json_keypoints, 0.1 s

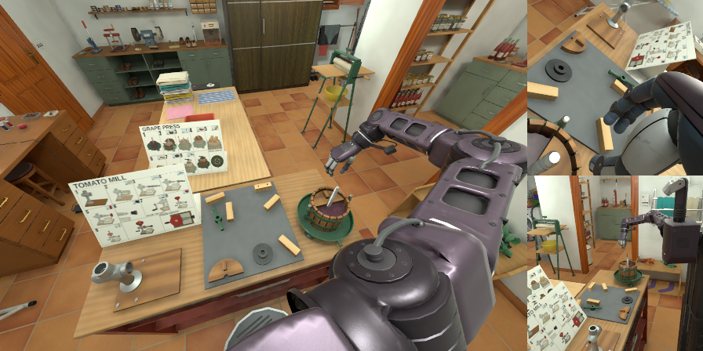R 332 -506 1160, -2 2 -100, 37 93 1, 30, tips 13 18 104, 20 61 105, 6 61 105, -8 34 55, -18 33 50. Base. Camera 115 -57 1614, 56 -37 -74, -55 -83 -1
{"arm": {"points": [334.6, -509.2, 1280.3, 322.7, -529.6, 1160.0, 341.0, -483.1, 1160.7], "thumb": [12.8, 18.1, 104.2], "index": [19.7, 60.6, 105.5], "middle": [5.7, 60.8, 105.5], "ring": [-8.2, 33.6, 55.4], "little": [-18.0, 32.9, 49.9]}, "base": [0.0, 0.0, 0.000]}

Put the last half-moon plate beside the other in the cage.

{"arm": {"points": [335.1, -503.9, 1282.5, 323.1, -524.7, 1162.3, 341.5, -478.1, 1162.8], "thumb": [12.9, 17.9, 104.2], "index": [19.4, 60.9, 105.4], "middle": [5.7, 60.9, 105.5], "ring": [-8.2, 33.5, 55.3], "little": [-17.6, 32.9, 49.6]}, "base": [9.6, 43.5, -0.045]}
